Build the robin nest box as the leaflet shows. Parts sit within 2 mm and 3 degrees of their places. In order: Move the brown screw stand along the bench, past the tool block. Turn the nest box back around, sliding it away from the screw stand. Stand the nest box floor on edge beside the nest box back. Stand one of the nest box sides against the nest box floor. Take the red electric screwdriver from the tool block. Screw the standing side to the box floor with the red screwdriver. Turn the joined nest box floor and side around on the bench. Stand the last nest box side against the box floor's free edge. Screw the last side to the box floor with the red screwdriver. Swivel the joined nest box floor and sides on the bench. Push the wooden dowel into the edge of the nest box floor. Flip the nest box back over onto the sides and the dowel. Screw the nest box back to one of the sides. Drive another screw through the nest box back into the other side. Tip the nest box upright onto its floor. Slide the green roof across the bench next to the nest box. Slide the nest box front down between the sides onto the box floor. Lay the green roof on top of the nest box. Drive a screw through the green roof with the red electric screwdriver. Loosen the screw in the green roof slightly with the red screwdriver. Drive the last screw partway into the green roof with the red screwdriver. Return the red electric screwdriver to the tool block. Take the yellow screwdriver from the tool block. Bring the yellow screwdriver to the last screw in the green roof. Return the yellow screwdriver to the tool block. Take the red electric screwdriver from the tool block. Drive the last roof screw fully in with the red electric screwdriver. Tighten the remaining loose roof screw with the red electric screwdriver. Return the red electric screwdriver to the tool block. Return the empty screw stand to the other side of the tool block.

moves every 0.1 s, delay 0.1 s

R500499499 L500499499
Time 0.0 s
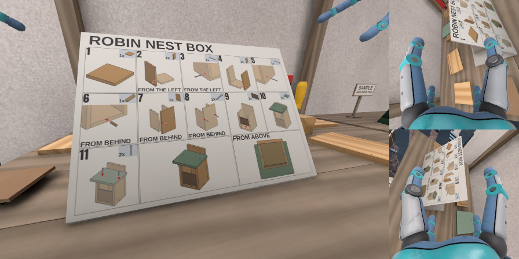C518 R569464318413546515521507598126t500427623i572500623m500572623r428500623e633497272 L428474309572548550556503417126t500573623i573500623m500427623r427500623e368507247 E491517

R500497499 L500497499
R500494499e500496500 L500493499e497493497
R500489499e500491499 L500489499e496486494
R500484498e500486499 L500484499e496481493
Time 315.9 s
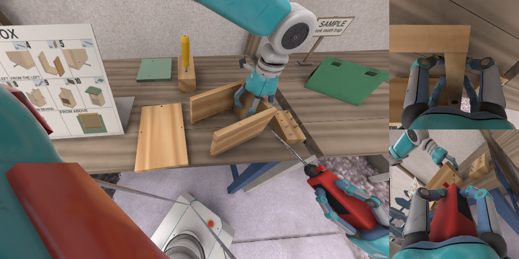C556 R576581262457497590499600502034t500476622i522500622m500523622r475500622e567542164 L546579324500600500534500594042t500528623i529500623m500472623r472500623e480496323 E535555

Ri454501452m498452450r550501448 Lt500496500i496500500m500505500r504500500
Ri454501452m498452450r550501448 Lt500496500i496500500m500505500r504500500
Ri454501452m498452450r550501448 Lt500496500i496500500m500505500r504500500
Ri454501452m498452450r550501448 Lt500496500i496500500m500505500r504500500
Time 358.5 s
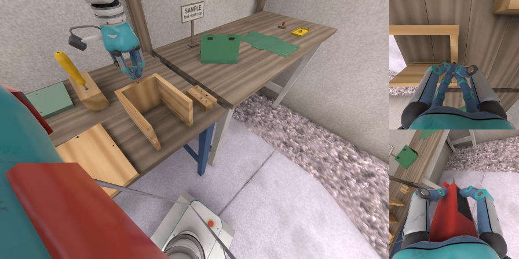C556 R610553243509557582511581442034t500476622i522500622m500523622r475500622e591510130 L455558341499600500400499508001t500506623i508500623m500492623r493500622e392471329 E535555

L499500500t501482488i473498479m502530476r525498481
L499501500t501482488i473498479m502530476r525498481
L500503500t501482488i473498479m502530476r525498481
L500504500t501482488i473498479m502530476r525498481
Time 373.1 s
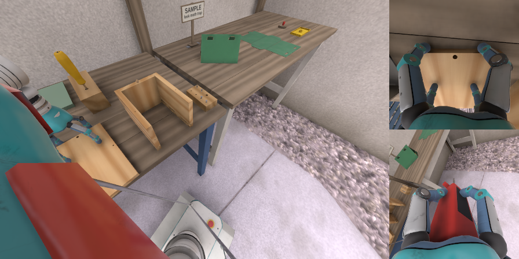C556 R610553243509557582511581442034t500476622i522500622m500523622r475500622e592511130 L411590299510599490501510599110t500562624i562500623m500439623r438500623e374473313 E535555

L516499485
L516499483t500500499
L516499483
L514499485i499500499
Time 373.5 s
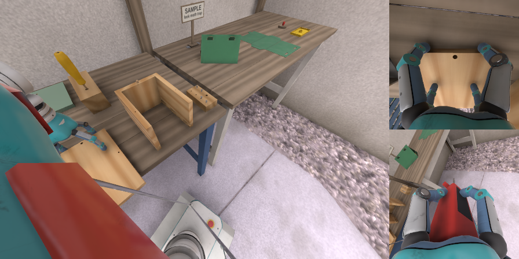C556 R610553243509557582511581442034t500476622i522500622m500523622r475500622e592510130 L418590293510599490501510599110t500562623i563500623m500439623r438500623e374478312 E535555

L512499488i498500499
L508499491
L505499494
L503499497t500499501i499500501
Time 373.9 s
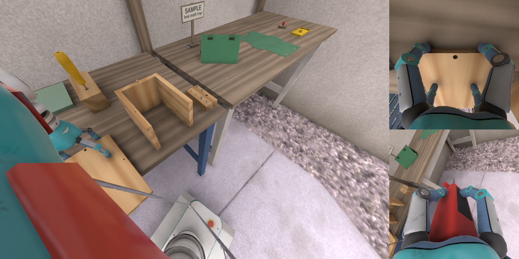C556 R610553243509557582511581442034t500476622i522500622m500523622r475500622e591510130 L422590288510599490501510600110t500562622i562500622m500439623r438500623e374481311 E535555

hold
hold
hold
L498498501i500500501
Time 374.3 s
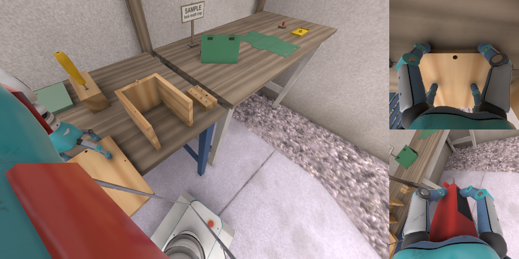C556 R610553243509557582511581442034t500476622i522500622m500523622r475500622e591510130 L423590287510599490501510599110t500562623i561500623m500439623r438500623e374481311 E535555

L498496502i501500500
L498489502
L497483502
L497478502
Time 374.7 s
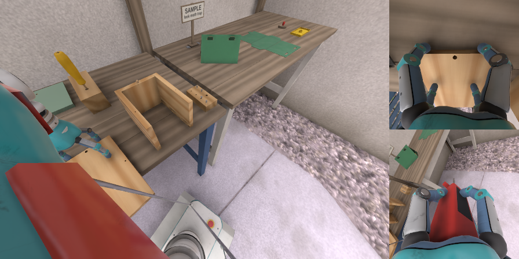C556 R610553243509557582511581442034t500476622i522500622m500523622r475500622e591510130 L422587288510599490501510599109t500561623i562500623m500439623r438500623e374477311 E535555

L498477501
L499481501
L500486500
L500492500
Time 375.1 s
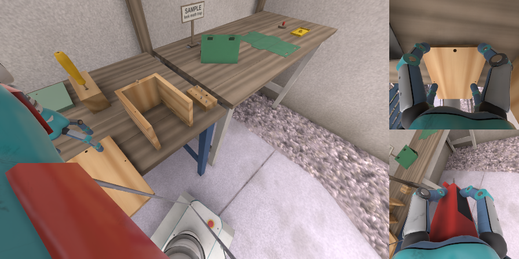C556 R610553243509557582511581442034t500476622i522500622m500523622r475500622e591510130 L422580289510599490501510600109t500561623i562500623m500439623r438500623e373471312 E535555

hold
hold
L499497503502502499500t500496500i496500500m500504500r505500500
L499495507504503498500t500488500i488500500m500512500r512500500
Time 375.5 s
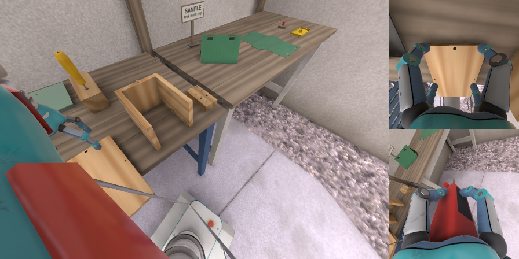C556 R610553243509557582511581442034t500476622i522500622m500523622r475500622e591510130 L422578289510599490502510600109t500561623i562500623m500439623r438500623e373468311 E535555

L499491512507504497500i488500500m500512500r512500500
L499488517510506496500t500492500i488500500m500512500r512500500
L500486522512508496500t500496500i488500500m500512500r512500500
L502484526514510495500t500497500i488500500m500512500r512500500
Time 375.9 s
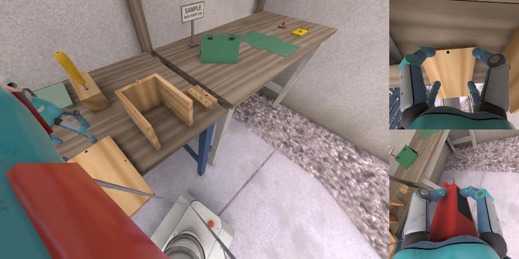C556 R610553243509557582511581442034t500476622i522500622m500523622r475500622e591510130 L421574295514599501510498600084t500550624i549500623m500452623r452500623e372462310 E535555

L503482528515510495500t500495500i490500500m500505500r505500500
L505482528516510496500t500493500i495500500m500505500r505500500
L507482526516509497500t500491500i496500500m500504500r504500500
L509482526516509497500t500496499i492500498m500509499r509500499
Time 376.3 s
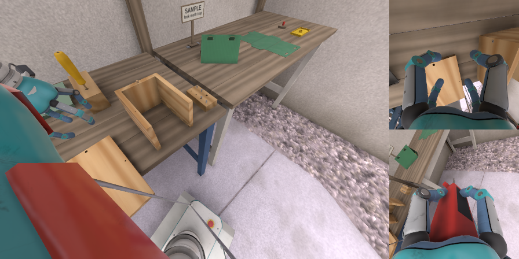C556 R610553243509557582511581442034t500476622i522500622m500523622r475500622e591510130 L424567308523595520523475594070t500543624i539500623m500460623r460500623e373455309 E535555

L511482526516509497500t500481494i470500489m500531489r531500489
L513482525517509498500t500494499i493500499m500507499r507500499
L513482524517509499500t500500501i508500502m500492502r492500502
L514483524517509499500
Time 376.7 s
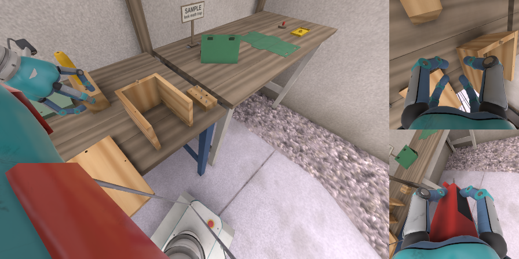C556 R610553243509557582511581442034t500476622i522500622m500523622r475500622e591510130 L429559319530587539534452581040t500531621i522500619m500478620r478500620e373453309 E535555

L516483523517508500500
L518483522517507500500
L519484522518507500500t500501500
L520484521518507501500
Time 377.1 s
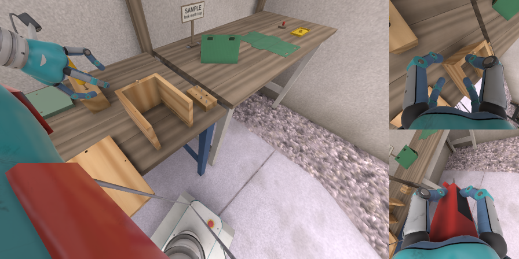C556 R610553243509557582511581442034t500476622i522500622m500523622r475500622e591510130 L436553328535577553541436565059t500536623i536500623m500464623r464500623e373454310 E535555

L521484519518506502500
L523485518518506502500e499525502
L524486517518506503500
L524486516518505503500
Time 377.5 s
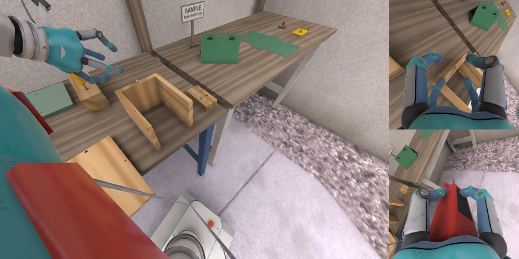C556 R610553243509557582511581442034t500476622i522500622m500523622r475500622e591510130 L447546338541559570548421538060t500537623i536500623m500463623r463500623e373466311 E535555

L526486515518504503500
L528487513518503503500
L529489509518503504500
L530490506518503504500
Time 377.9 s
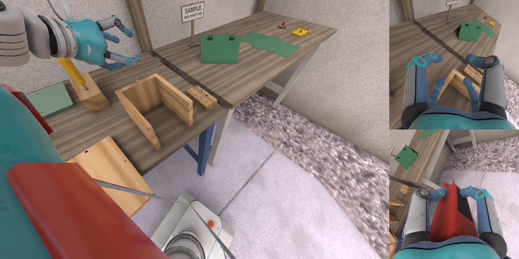C556 R610553243509557582511581442034t500476622i522500622m500523622r475500622e591511130 L458540344543540581554417513060t500537623i536500623m500463623r463500623e377481314 E535555

L531492503518502504500
L532495499518501505500
L531498493518501505500
L529501489518501505500
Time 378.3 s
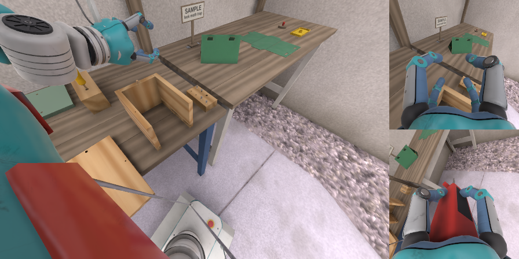C556 R610553243509557582511581442034t500476622i522500622m500523622r475500622e591511130 L472537345543521588559420490060t500537623i536500623m500463623r463500623e386500314 E535555

L524503487516500504500
L519504486513500504500
L513503489509500503500
L508502492506500501500
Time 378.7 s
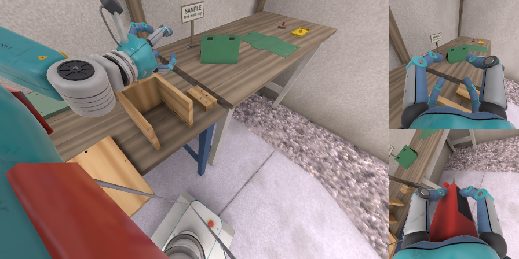C556 R610553243509557582511581442034t500476622i522500622m500523622r475500622e591511130 L482538339543503590564428473060t500537623i536500623m500463623r463500623e394513312 E535555

L503501495503500500500
hold
L500498500500500500500
hold
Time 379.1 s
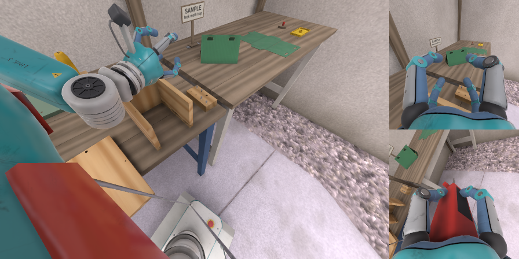C556 R610553243509557582511581442034t500476622i522500622m500523622r475500622e591511130 L483539338542500591564430470060t500537623i536500623m500463623r463500623e395515311 E535555

B500500499
B504500491
B511500477
R501499500 L501500501 B518499461
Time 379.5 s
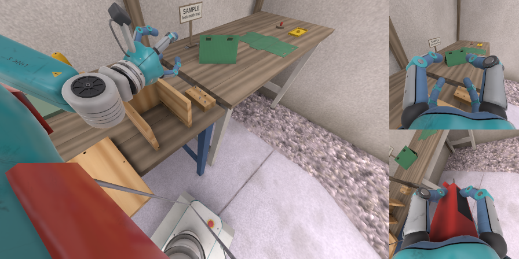C555 R610553243509557582511581442034t500476622i522500622m500523622r475500622e592511130 L483539338542500591564429470060t500537623i536500623m500463623r463500623e396515312 E535555

B524500450
R501499499 L501499500 B529499441
L500499500 B531499436
B531498437
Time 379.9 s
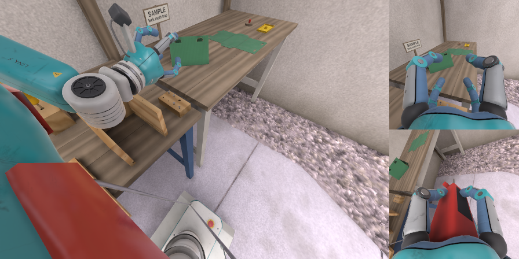C556 R610553243509557582511581442034t500476622i522500622m500523622r475500622e592510129 L483539338542500591564429470060t500537623i536500623m500463623r463500623e396515311 E535555

L501499500 B529497443
B525496453
B518495473
R499498500 L498499499 B510494491
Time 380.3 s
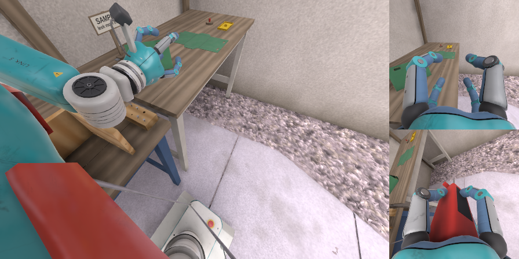C556 R610553243509557581511581442034t500476622i522500622m500523622r475500622e591510129 L484539338542500591564429470060t500537623i536500623m500463623r463500623e395515311 E535555

R498497500 B505493500
B508493501
B517493501
L502500503 B527493505
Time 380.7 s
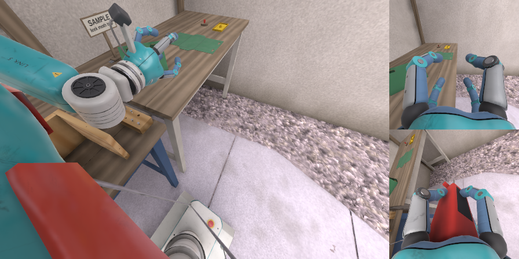C555 R610553243510557582511581442034t500476622i522500622m500523622r475500622e593511131 L483538338542499591564429470060t500537623i536500623m500463623r463500623e397515312 E535555

B537495514
B546496517
B553497517
B559498517
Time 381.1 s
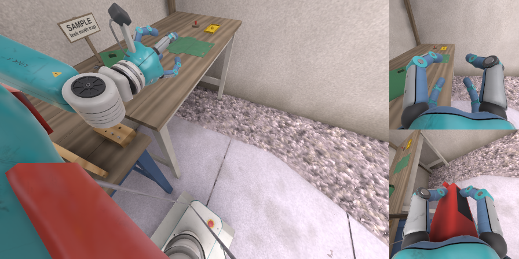C556 R610553243509557582511581442034t500476622i522500622m500523622r475500622e592511130 L483539338542500591564429470060t500537623i536500623m500463623r463500623e396515311 E535555

B564499517
B568500517
B570500516
B569501514
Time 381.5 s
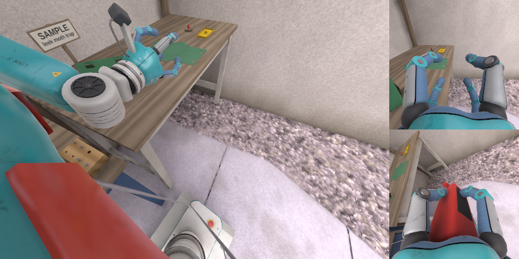C556 R610553243509557582511581442034t500476622i522500622m500523622r475500622e591511129 L483539338542500591564429470060t500537623i536500623m500463623r463500623e395515311 E535555

B567502512
B563502510
B558503507
B552503506
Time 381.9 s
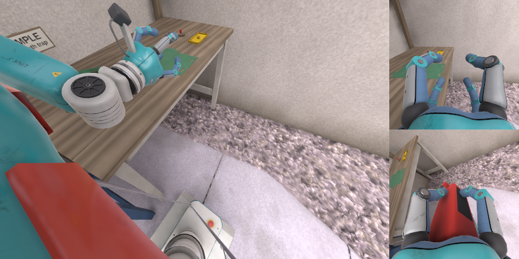C556 R610553243509557581511581442034t500476622i522500622m500523622r475500622e591510129 L483539338542500591564429470060t500537623i536500623m500463623r463500623e395515310 E535555

B544503503
B535503500
B525503498
B514503496
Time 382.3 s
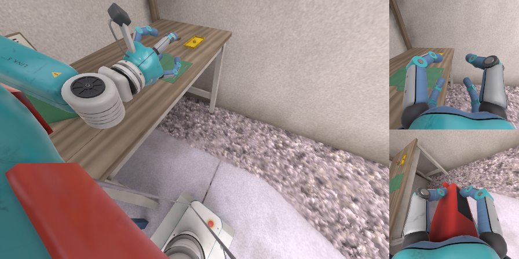C556 R610553243509557581511581442034t500476622i522500622m500523622r475500622e591510129 L483539338542500591564429470060t500537623i536500623m500463623r463500623e395515310 E535555

B505503497
B499503500
B496503507
B493503517
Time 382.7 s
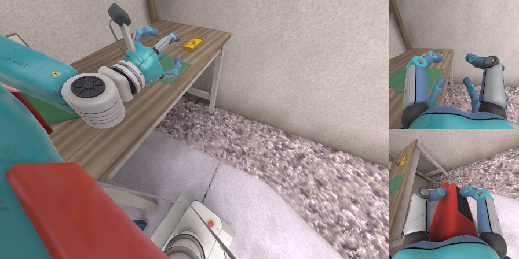C556 R610553243509557582511581442034t500476622i522500622m500523622r475500622e591511130 L483539338542500591564429470060t500537623i536500623m500463623r463500623e395515311 E535555

B490503528
L498498498 B487503539
R498498498 B485504547
R498498500 L498499499 B483504555
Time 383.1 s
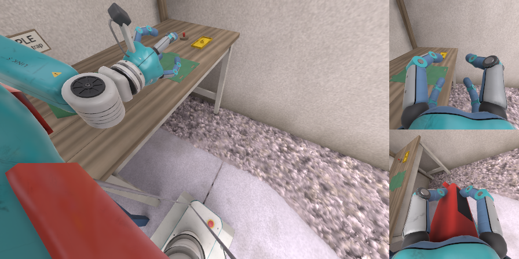C556 R610553243509557582511581442034t500476622i522500622m500523622r475500622e591511129 L483539338542500591564429470060t500537623i536500623m500463623r463500623e397515313 E535555

B481505563
B479504572
L499498498 B477505580
B475505586
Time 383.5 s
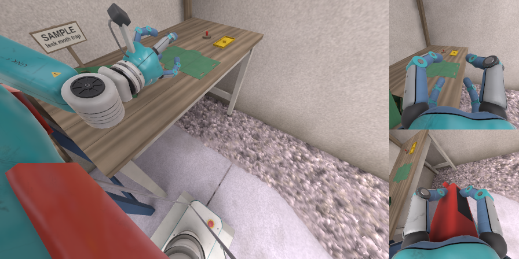C556 R610553244509557582511581442034t500476622i522500622m500523622r475500622e591511130 L483539338542500591564429470060t500537623i536500623m500463623r463500623e395515311 E535555

R499498501 L499499500500499500500 B474506594
B472506602
B471506606
B470506609
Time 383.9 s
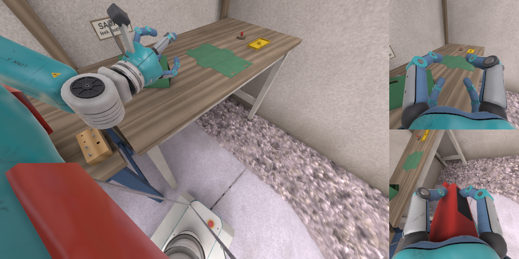C556 R610553244509557582511581442034t500476622i522500622m500523622r475500622e590511129 L483539338541500591564429471060t500537623i536500623m500463623r463500623e399515314 E535555

B470507612
R501499500500499500500 L499499500 B470507615
B469507617
B469507618
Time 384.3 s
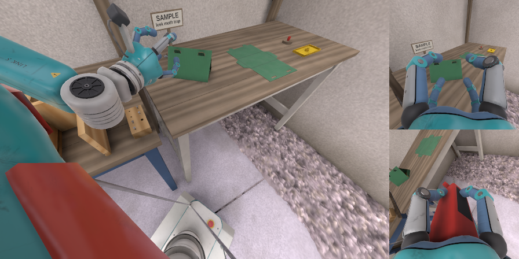C556 R610553244509557582512581442034t500476622i522500622m500523622r475500622e592511130 L482539338542500591564429471060t500537623i536500623m500463623r463500623e395515310 E535555

B469508618
B470509618
R500498501 B470509618
B470509618
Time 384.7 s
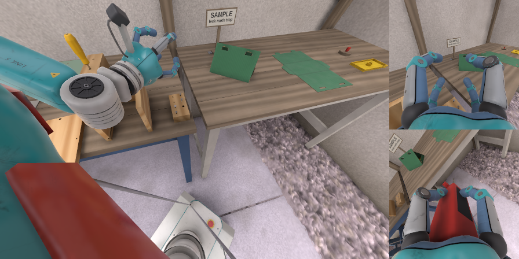C556 R610553244509557582512581442034t500476622i522500622m500523622r475500622e592511130 L482539338542500591564429471060t500537623i536500623m500463623r463500623e395515311 E535555

R500498499 B470509615
B471510612
L500499501 B472511610
B472511607
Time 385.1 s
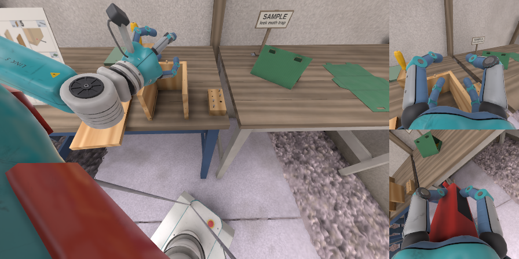C556 R610553244509557582512581442034t500476622i522500622m500523622r475500622e592511130 L482539338542500591564429471060t500537623i536500623m500463623r463500623e395515311 E535555

B472512603
B474513597
B475514592
R500499500 B476514588
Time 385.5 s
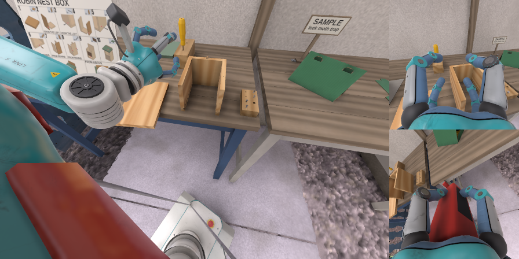C556 R610553244509557582512581442034t500476622i522500622m500523622r475500622e592511130 L482539338542500591564429470060t500537623i536500623m500463623r463500623e395515311 E535555

L501499500 B478514584
B480515577
R500498500 B482516570
R500498500 B484516563
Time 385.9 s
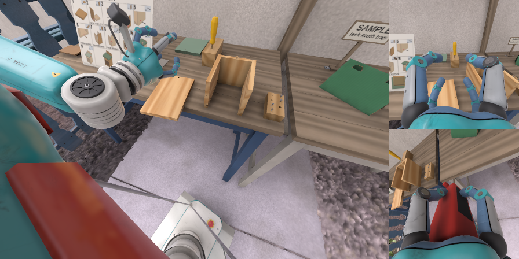C556 R610553244509557582512581442034t500476622i522500622m500523622r475500622e592511130 L483539338542500591564429470060t500537623i536500623m500463623r463500623e395515311 E535555

B486517554
R500499500500501500500 L501499500 B488518543
R500498500 B491518534
L500499501500501500500
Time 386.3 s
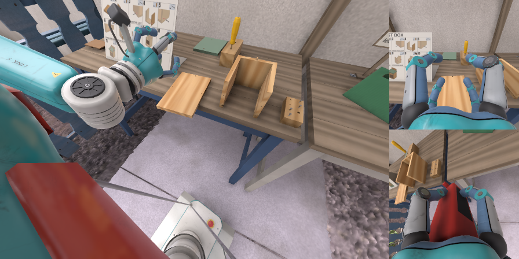C555 R610553244509557582511581442034t500476622i522500622m500523622r475500622e591511130 L483539338542500591564429470060t500537623i536500623m500463623r463500623e395515311 E535555

R500498500
R500499499 L501499500
hold
hold
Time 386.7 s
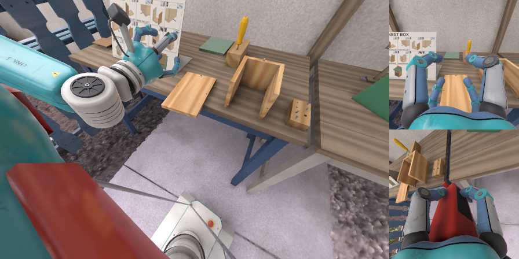C556 R610553243509557582511581442034t500476622i522500622m500523622r475500622e591511130 L483539338542500591564430470060t500537623i536500623m500463623r463500623e395515311 E535555

R500498499
L501499500
hold
hold
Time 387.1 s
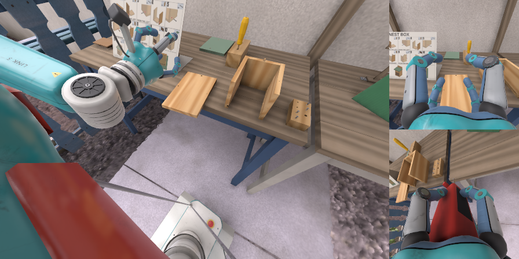C556 R610553243509557582511581442034t500476622i522500622m500523622r475500622e591511130 L483539338542500591564430470060t500537623i536500623m500463623r463500623e395515311 E535555

hold
L499505498 B500500500
L499513496
L499525494
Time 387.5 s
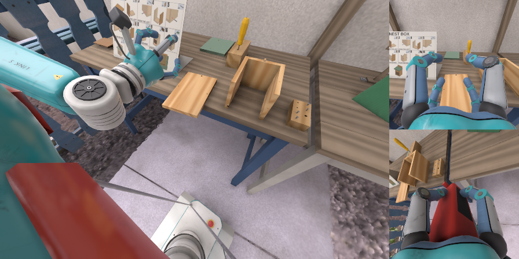C556 R610553243509557582511581442034t500476622i522500622m500523622r475500622e591511130 L483542337542500591564430470060t500537623i536500623m500463623r463500623e395516310 E535555

L497534489
L496544485500499500500
L497550485
L497553486e516522482
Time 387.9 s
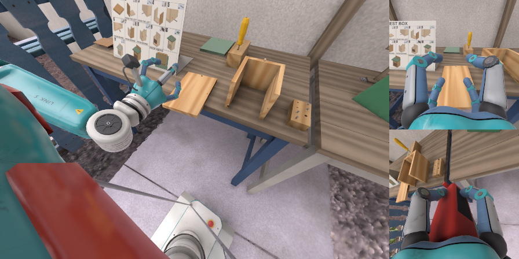C555 R610553243509557582511581442034t500476622i522500622m500523622r475500622e591511130 L482557333541500591564430470060t500537623i536500623m500463623r463500623e398522305 E535555

L497553487e519521483
L498552491500499500500e522521482
L499550495e524520482
L502542502
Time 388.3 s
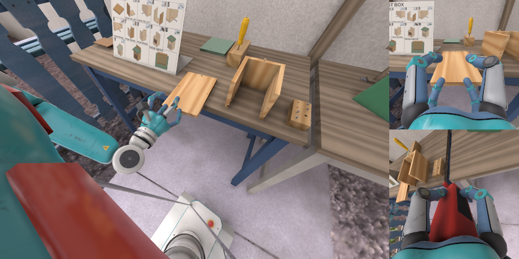C556 R610553243509557582511581442034t500476622i522500622m500523622r475500622e591511130 L481583328541499591564429471060t500537623i536500623m500463623r463500623e408534295 E535555

L504533508499500500500
L504521510
L503512509
hold
